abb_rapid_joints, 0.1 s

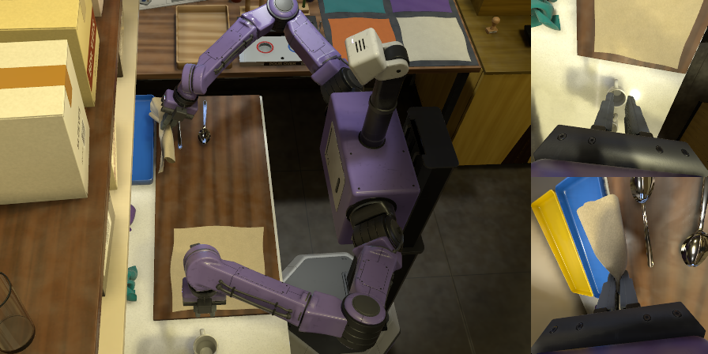R joints 126 55 54 108 -72 -74 -17, 574 -260 96, 43 -1 -90, -90 1 -43, 10. L joints 141 62 47 99 76 111 -100, 490 358 153, 0 0 -100, -100 4 0, 22. Torso joints 741. Base. Camera 494 979 1540, -11 -58 -81, -99 10 6
T_ROB_R: MoveAbsJ [126.5,55.3,54.4,107.8,-71.5,-74.5,-17.3], vmax, fine, tool0;
T_ROB_R: g_MoveTo 9.5;
T_ROB_L: MoveAbsJ [141.4,62.2,46.8,99.3,75.6,110.8,-99.6], vmax, fine, tool0;
T_ROB_L: g_MoveTo 22.4;
Set_torso [741.3];
Set_base [0.0,0.0,0.0];

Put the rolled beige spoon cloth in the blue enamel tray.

T_ROB_R: MoveAbsJ [125.5,58.6,53.6,108.3,-80.2,-69.1,-18.1], vmax, fine, tool0;
T_ROB_R: g_MoveTo 7.5;
T_ROB_L: MoveAbsJ [141.4,62.3,46.8,99.3,75.6,110.8,-99.6], vmax, fine, tool0;
Set_base [0.2,0.0,0.0];
